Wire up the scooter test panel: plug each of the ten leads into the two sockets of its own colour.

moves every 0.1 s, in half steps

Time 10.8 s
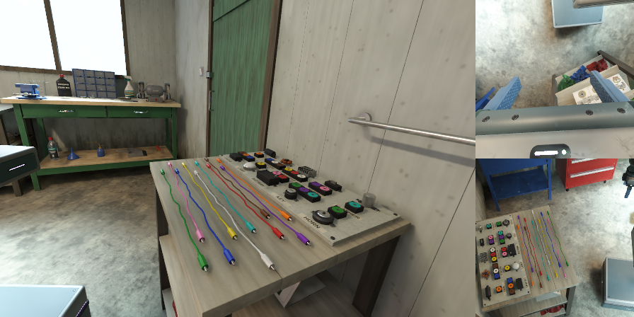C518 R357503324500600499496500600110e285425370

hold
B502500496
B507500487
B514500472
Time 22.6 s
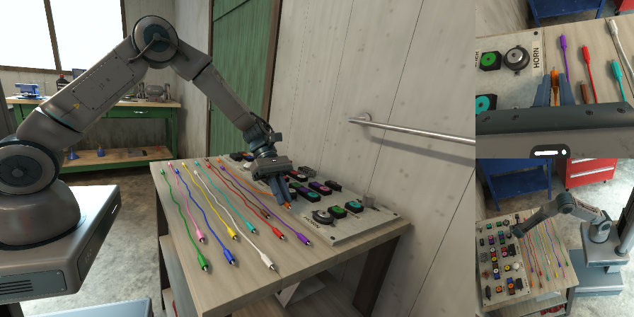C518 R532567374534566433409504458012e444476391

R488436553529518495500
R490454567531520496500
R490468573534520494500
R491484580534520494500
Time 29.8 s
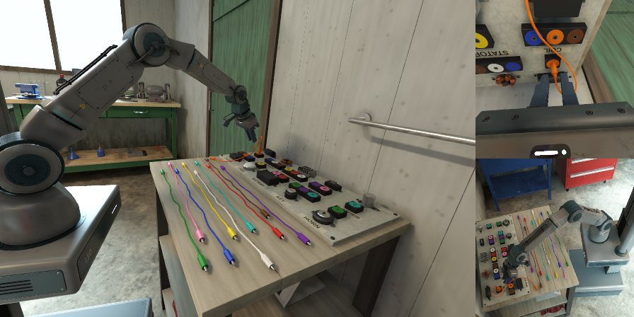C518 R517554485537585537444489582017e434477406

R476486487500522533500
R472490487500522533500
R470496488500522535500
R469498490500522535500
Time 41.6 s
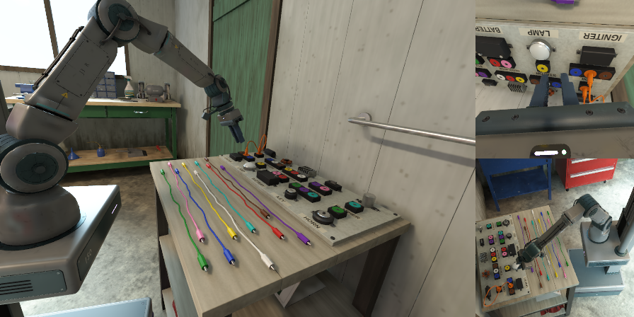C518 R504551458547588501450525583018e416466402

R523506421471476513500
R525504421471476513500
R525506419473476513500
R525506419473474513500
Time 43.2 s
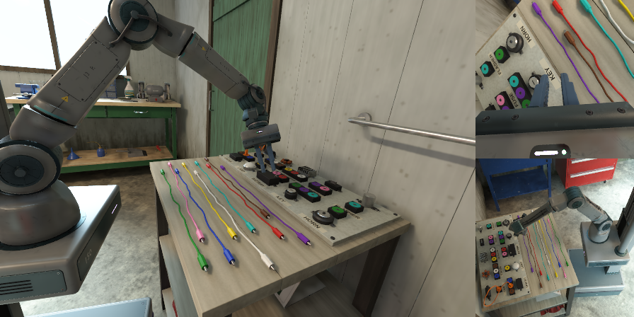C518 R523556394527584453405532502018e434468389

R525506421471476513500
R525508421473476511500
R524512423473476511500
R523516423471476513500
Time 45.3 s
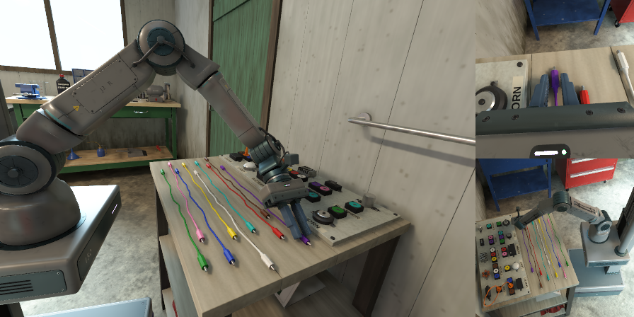C518 R538576349535562430411499454018e451481387

hold
R500504498502500500482
hold
hold
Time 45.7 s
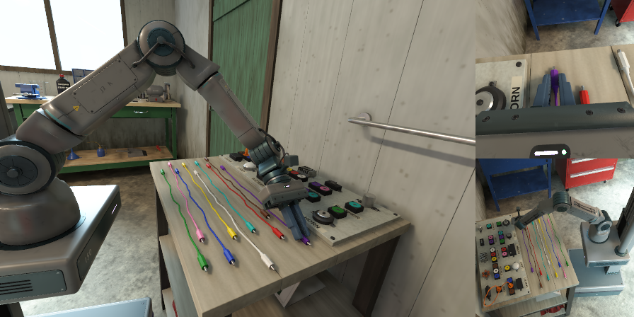C518 R538576349536562430411500454011e451481387

hold
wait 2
R500488502
R499472506502500500500
R496456509509506498500
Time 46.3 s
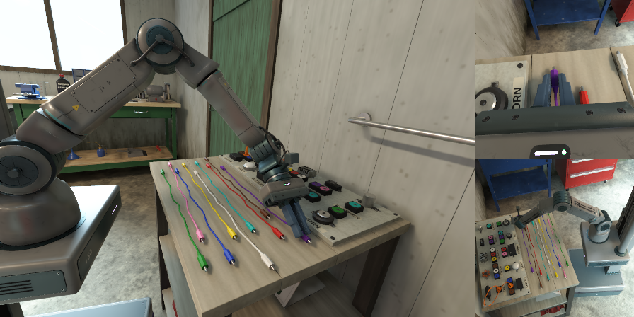C518 R538574349536563431411500454011e450480386

R494450513517510497500
R495450517525516497500
R496452524531520496500
R498458530534520494500
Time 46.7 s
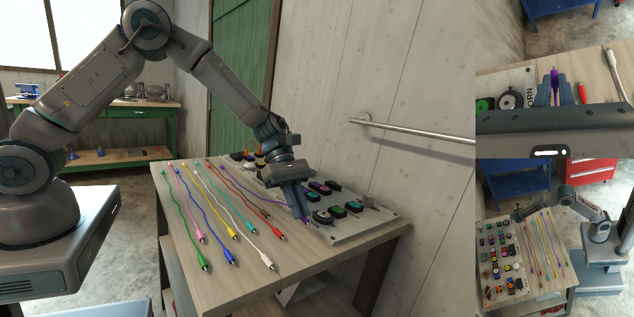C518 R537565352531571436408508463011e445473380

R502460533534520494500
R509466538534520494500
R514474543534522494500
R518482546534522494500
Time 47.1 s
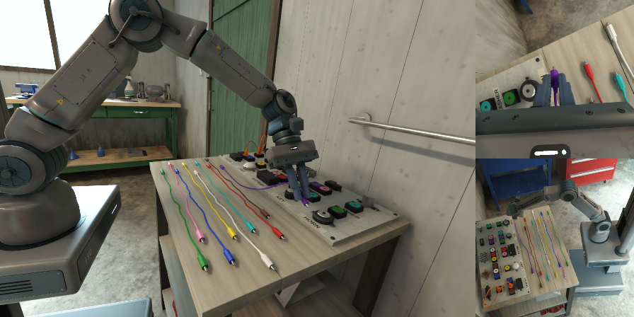C518 R538558359527583451404519480011e444471375

R520488544533520496500
R524496545534520494500
R524498545532520494500
R524500547532520494500
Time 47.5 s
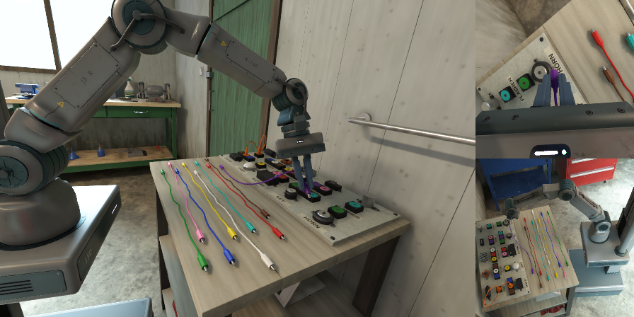C518 R543556370524592470404526503011e447472372

R524498547534520494500
R524498545534522494500
R524500545534522494500
R524500547534520494500
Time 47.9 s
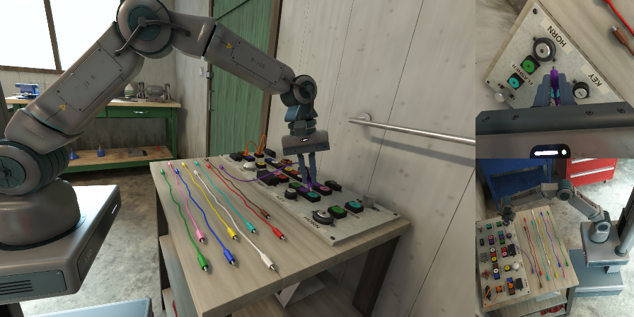C518 R548556380525596488407528524011e450475370

R524498547534520494500
R524498545534520494500
R524500547534520494500
R524500545534520494500
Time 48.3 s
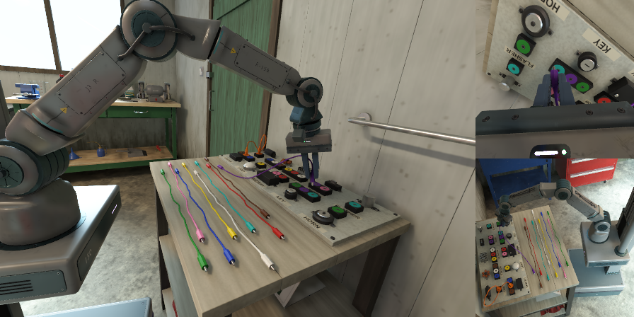C518 R553556388529596505412524541011e452477368

R524498547534520494500
R524498545534522494500
R524500545534522494500
R522500545534520494500
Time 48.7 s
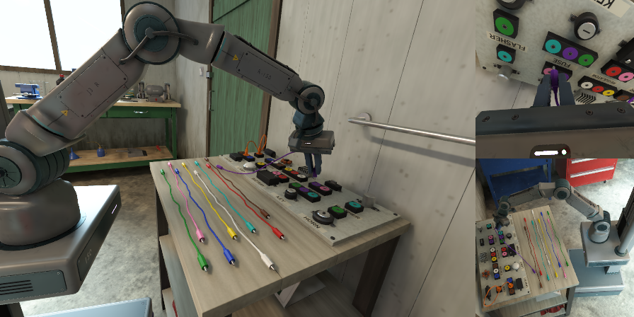C518 R558556399536590524422515561011e454478366

R524500547532520494500
R524504545532520494500
R523512543530518493500
R522524537521512496500
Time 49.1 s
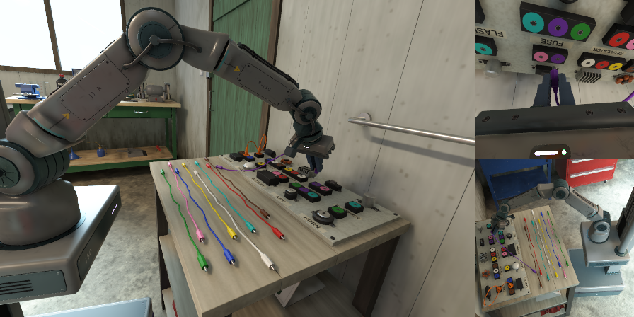C518 R563557408544581538432503573011e456481364

R521532530513508498500
R518534526
R512530514
R505518505
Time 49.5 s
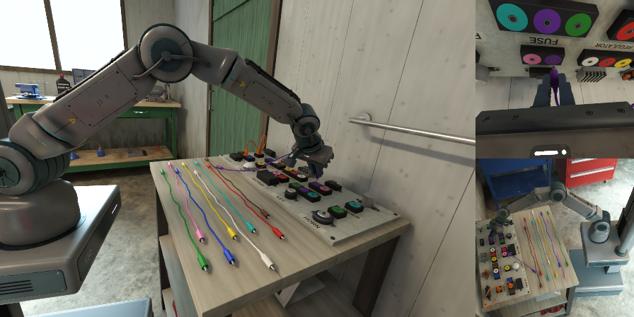C518 R567563413546579541434500575011e461486365

hold
hold
hold
R500502498
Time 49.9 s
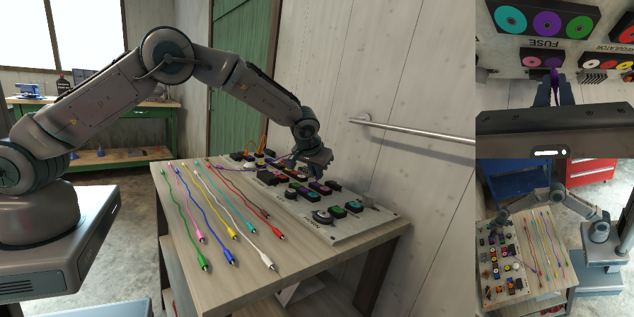C518 R567564413546579541434500575011e461486365

R500504498502500498500
R500508500
R500512500
R500514500
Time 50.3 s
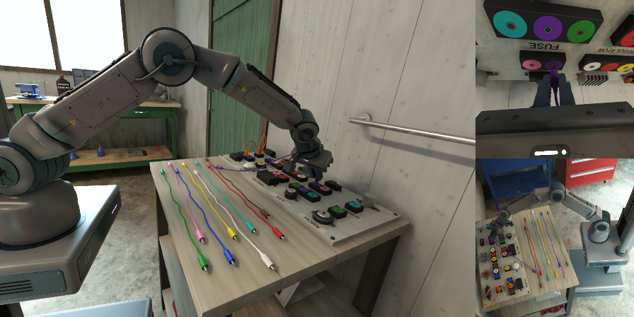C518 R567566413547578542434500575011e461487364

R500516500
R500520500
R500528500
R502536500
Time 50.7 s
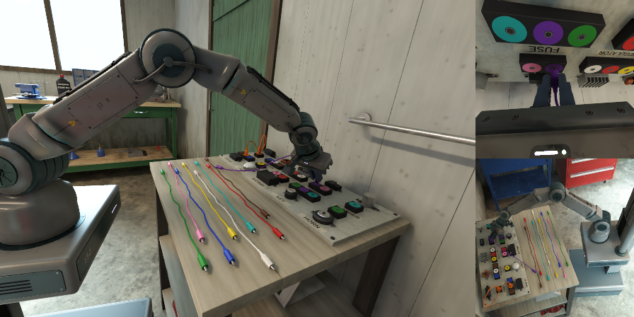C518 R567567413548577542434500575011e462487364

R502538502
R502538502
hold
R500520500
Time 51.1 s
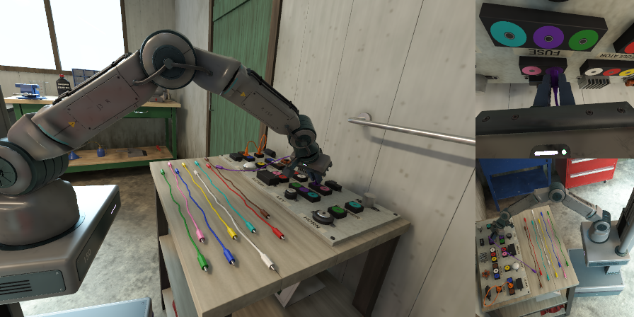C518 R567569413549576543434500575011e463488363

R500510500
R500502500
R500496500
R500494500
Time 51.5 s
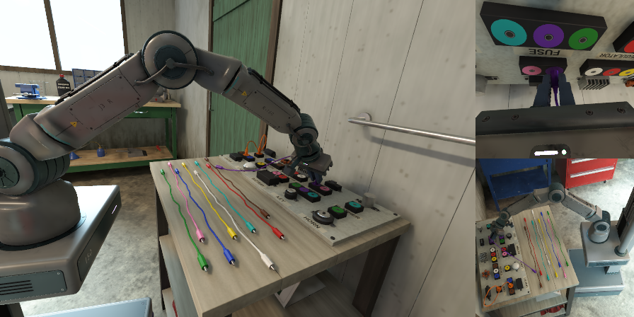C518 R567569413547578542434500575011e462488364

hold
hold
R500494500500500500510
R500494500500500500507
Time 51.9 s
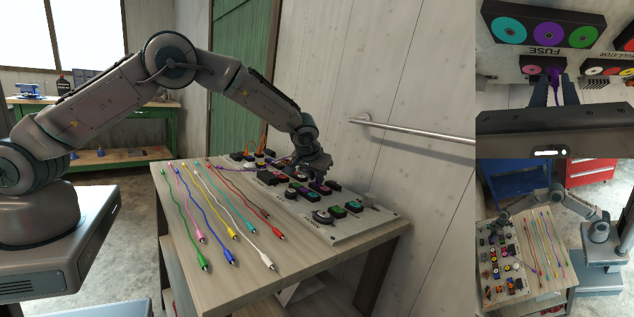C518 R567568413547578541434500575020e462488364

hold
hold
R495494495
R486480489
R479464482
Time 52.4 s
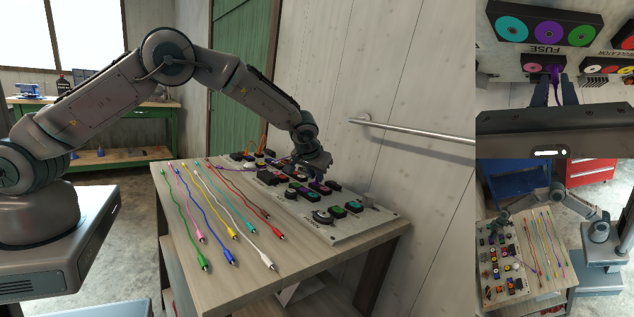C518 R566566412547578541434500575018e461486363

R475452479
R477442480499502504500
R477438480498506510500
R477438483499512518500
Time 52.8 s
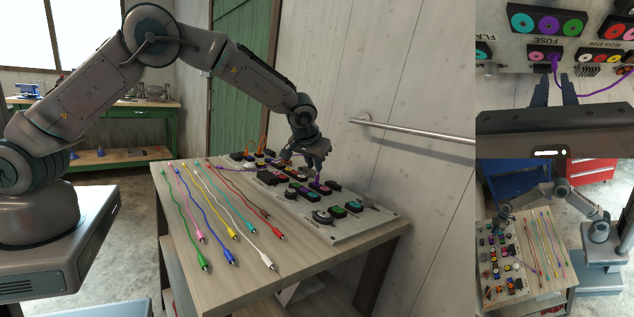C518 R561555408545579540436498577018e455478362

R472440487497516526500
R464448495496520532500
R454460508496520534500
R445478520498520534500
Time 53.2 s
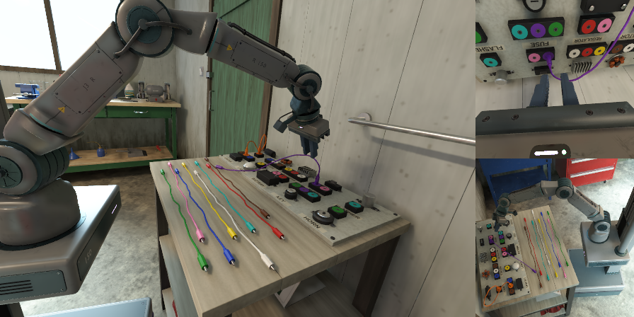C518 R554544407533588534448487585018e450475367

R442494528498520534500
R441506534498522534500
R442512536496522534500
R442514536496520534500
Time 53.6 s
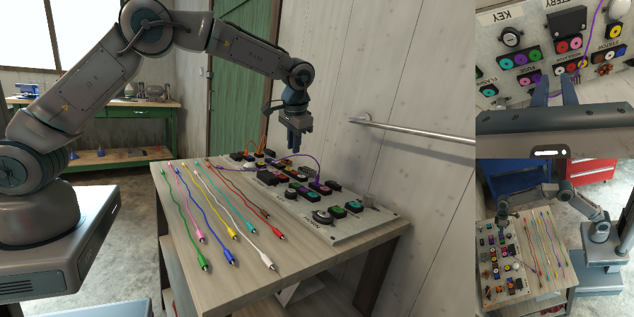C518 R542544414516595528466478592018e449474373

R444514536498520534500
R442512536498520534500
R442512536498520534500
R442512536498520534500
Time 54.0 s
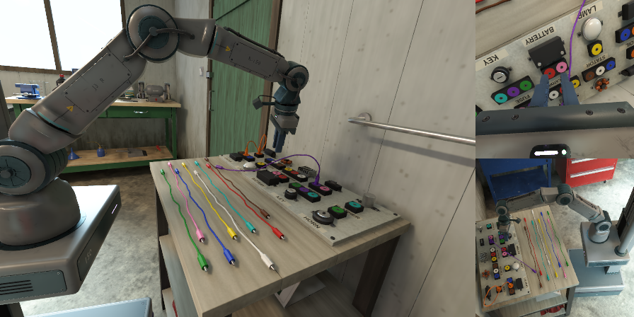C518 R530546422497597526486474596018e449476378

R445514534498520534500
R444512536498520534500
R444512536498520534500e503514525
R444512536496520534500
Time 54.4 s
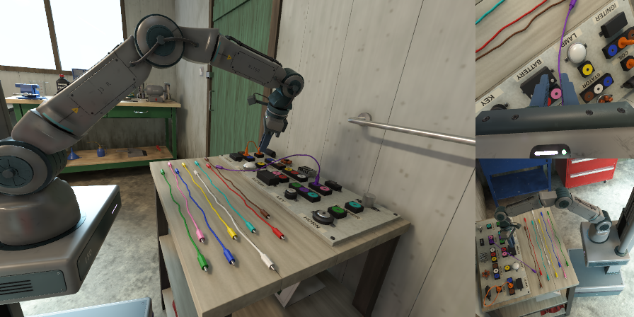C518 R520549428480595526504474597018e451479383

R442512536496520532500
R442514536498520532500
R445516534498520534500
R447520535498520534500
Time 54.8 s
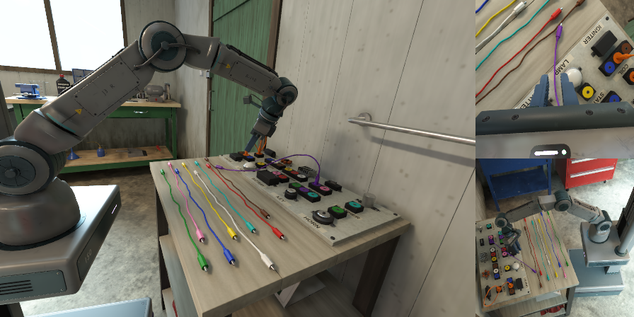C518 R507552437460587529526481595018e451481386

R449524535498520534500
R447526533498520534500
R449532531498522534500
R452536530498520532500
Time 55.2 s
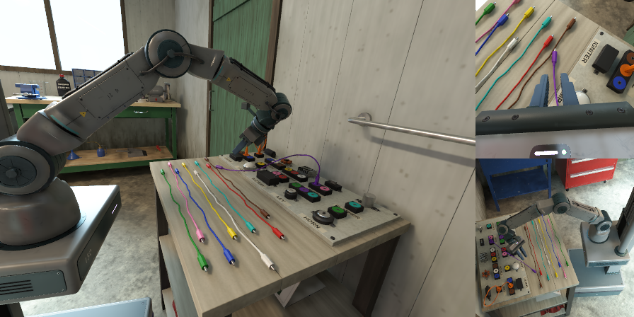C518 R496558444445576535544491589018e453484388

R454540528498518530500
R461538525498514524500
R470530521497510514500
R481518515
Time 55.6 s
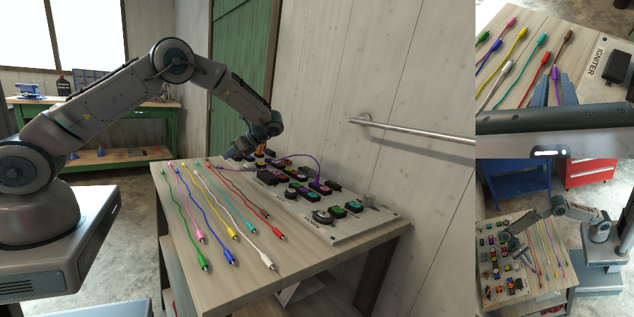C518 R488565449437567540554501584018e454487390

R491510506
R498502500502500500500
R500500498
R500500498500500500500
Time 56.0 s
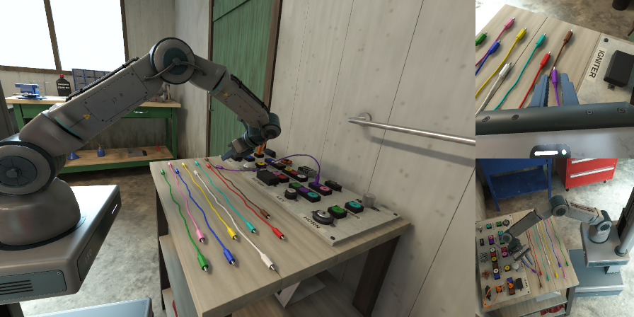C518 R487567450437566541554500584018e454487390

hold
R500502500
R493514505
R484526509
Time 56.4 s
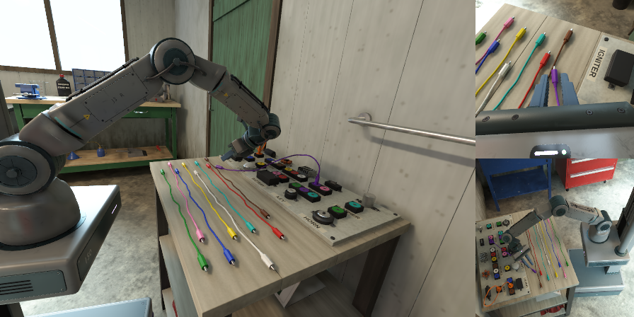C518 R487568450437567540554501584018e454487390

R477538512500498500500
R480542510
R484538507
R491528504
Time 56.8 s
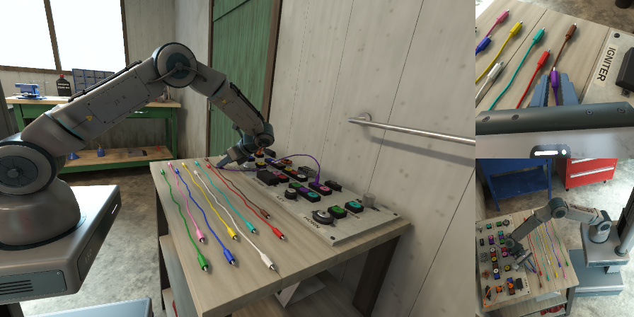C518 R483576453437567540554501584018e455489392

R496516501
R498508502
R498508502498500500482
hold
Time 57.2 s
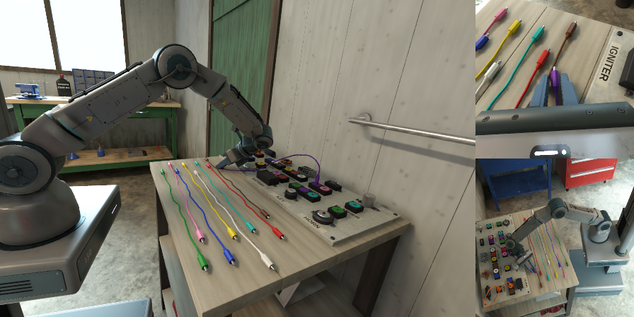C518 R482577453437566539553501584014e455490393

hold
hold
hold
hold
R502490500
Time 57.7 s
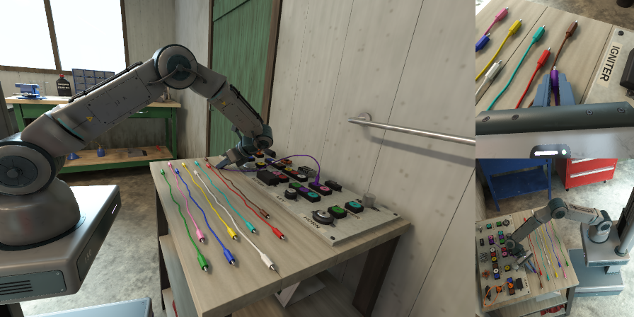C518 R482577452436567539553501585012e455490393

R507472497501500496500
R511450494502494490500
R517440487503488482500
R522440482503484474500
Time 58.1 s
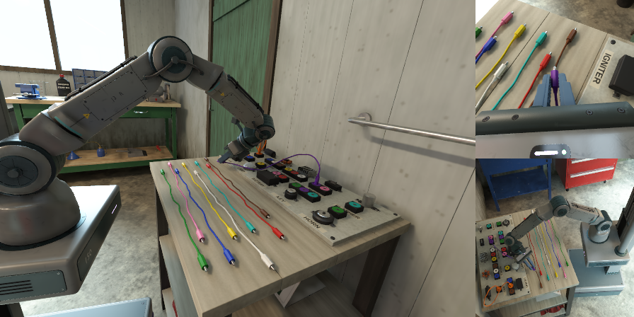C518 R484569451440570537550497587012e452485391

R527444475502480470500
R532450469502478468500
R537460464504478468500
R541472457504480468500
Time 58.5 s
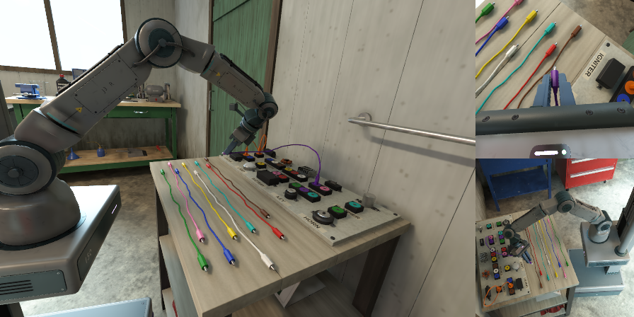C518 R491558445452582531535486593012e447478388

R544480451502480466500
R544488451502478466500
R542492449502478468500
R544494449502480468500
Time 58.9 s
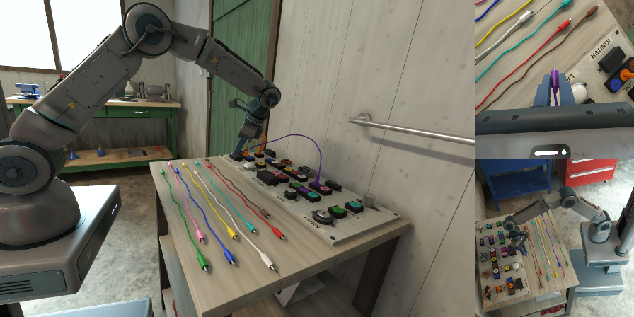C518 R500555435468591526516478596012e443473384

R544494449504480466500
R542494449504478466500
R544494447502478466500
R544496449502480468500
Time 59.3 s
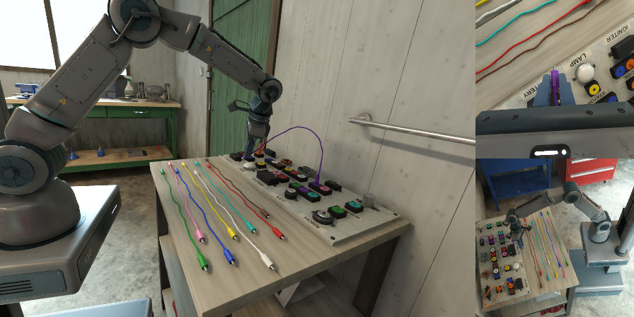C518 R509554424486596525495474597012e439468379

R544496451502480468500
R544496449504480466500
R546494450504480466500
R548494452502480466500
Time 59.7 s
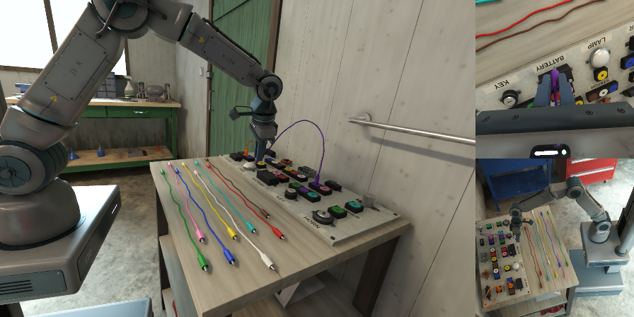C518 R516553415503597526477475594012e436465373

R549494454502478468500
R552496459502478468500
R556496462504480466500
R559496466504480466500
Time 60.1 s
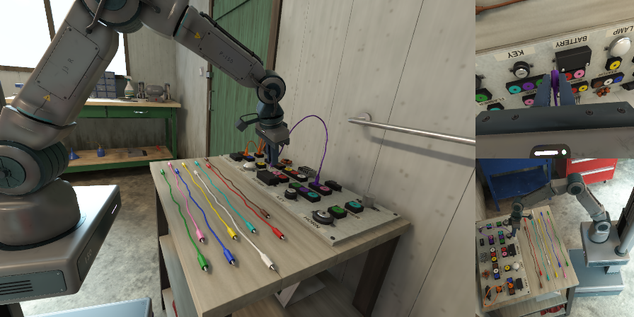C518 R528552405523593530456483588012e436464367

R560496471504480466500
R563498477502480468500
R564500483502480466500
R565508490504478468500
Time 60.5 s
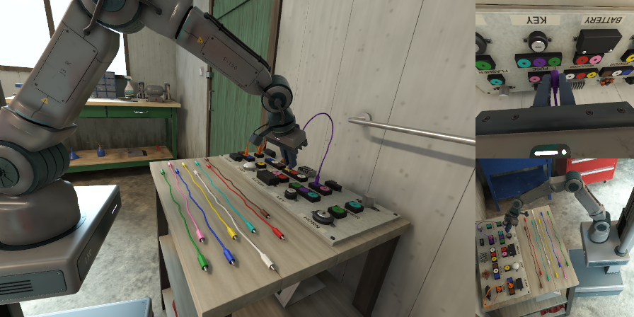C518 R540552400537586535442492581012e440466361

R562518495504480470500
R548536503502486478500
R531548508503492486500
R519548510501496492500
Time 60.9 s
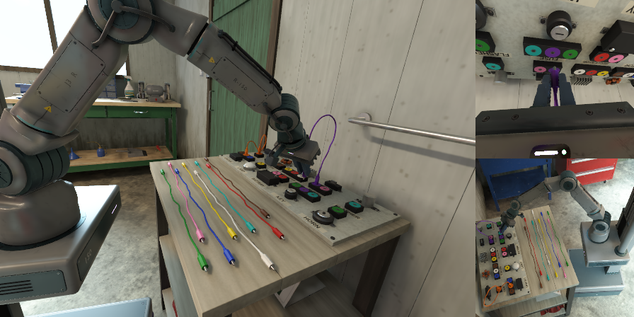C518 R551557400547578542432502573012e448472354

R511540506
R503522505500500500500
hold
hold
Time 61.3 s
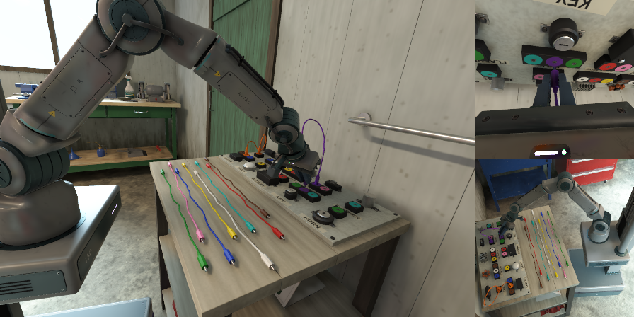C518 R553564401548576543431503572012e451475353

hold
hold
hold
hold
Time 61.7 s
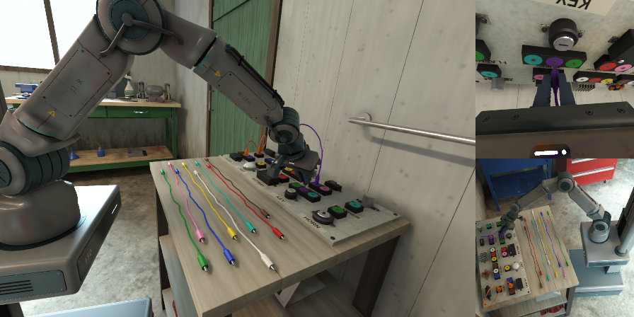C518 R553564401548577543431503572012e451475353

hold
hold
hold
hold
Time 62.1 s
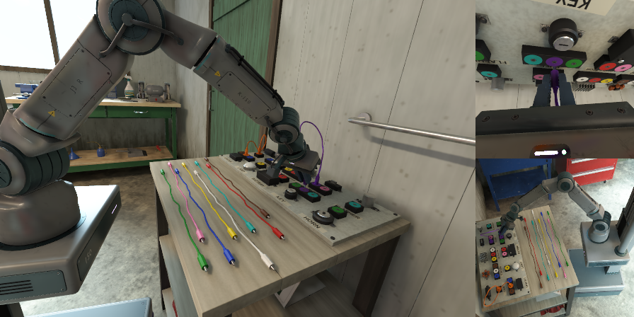C518 R553564401548577543431503572012e451475353

hold
R500504500502500498500
R500510500503500496500
R500514500
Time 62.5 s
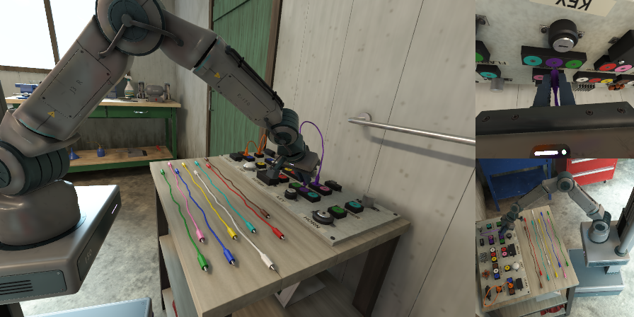C518 R553564401549576543431503572012e451475352

R500512502
R500514502
R500516500
R500520500
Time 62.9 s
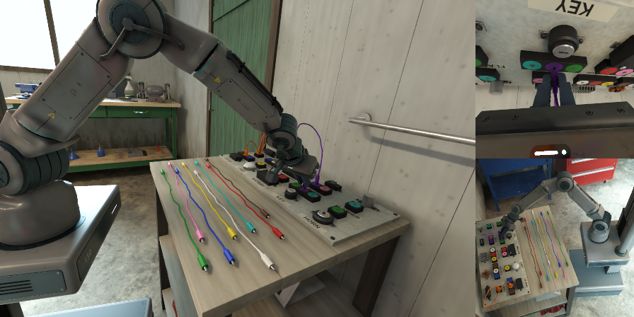C518 R553567401550575544431504572012e453476351

R502526500
R502528500
R502528500
R500522500
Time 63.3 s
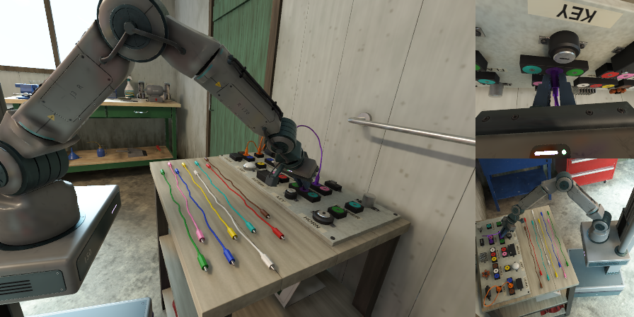C518 R553569401550574544431504572012e454478350

hold
R500520500499500504500
hold
R500516500
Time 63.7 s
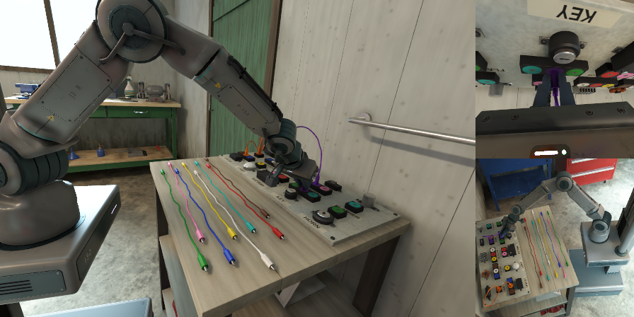C518 R553569401551574545431503572012e454478349

R500510500
R500502500
R500496500
R500494500
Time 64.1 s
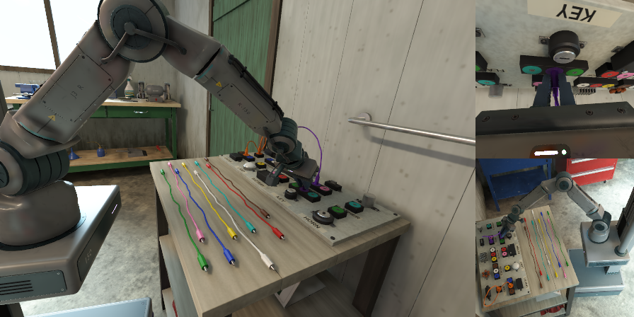C518 R553569401550575545431503572012e453478350

hold
hold
hold
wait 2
R500494500500500498510
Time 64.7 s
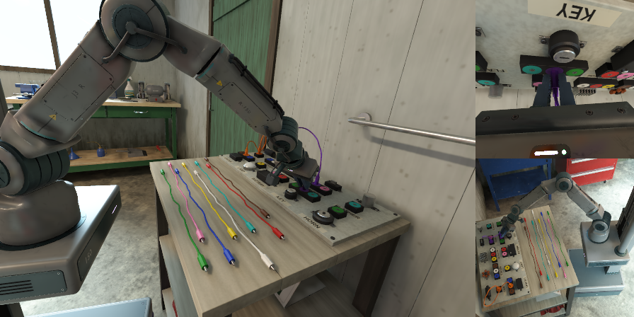C518 R553569401549575544431503572012e453477351

R500494500500500498506
hold
R491494492
R483480485
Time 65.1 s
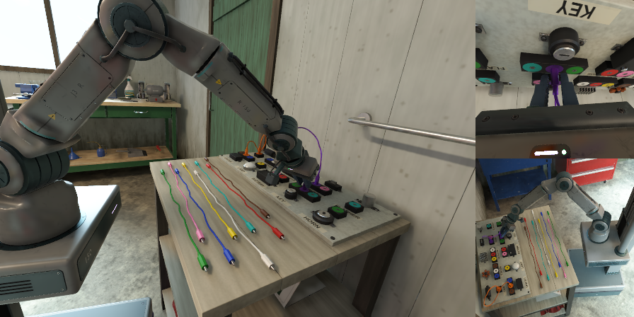C518 R553567401549575544431503572018e452476350

R474462477
R470454474
R466448475501504506500
R461448482502510513500
